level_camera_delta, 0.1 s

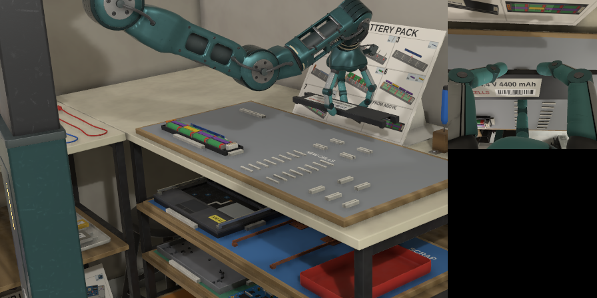R 273 488 1735, 2 100 2, 10 2 -99, 62, tips 0 -35 150, 29 17 150, -43 25 153. Base. Camera 594, -2 32 95, 100 6 0

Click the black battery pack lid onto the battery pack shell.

R450499517500499499485t500507498i487493496m528484492
